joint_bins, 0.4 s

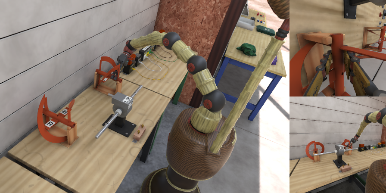R joints 38 54 13 58 41 82 -42, 685 -278 146, 16 71 -69, 15 67 73, 29. Torso joints 240. Base. Camera 365 1053 1059, 5 -80 -60, -96 -20 19

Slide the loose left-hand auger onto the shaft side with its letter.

128 119 130 135 131 125 127 0 128 128 128 128
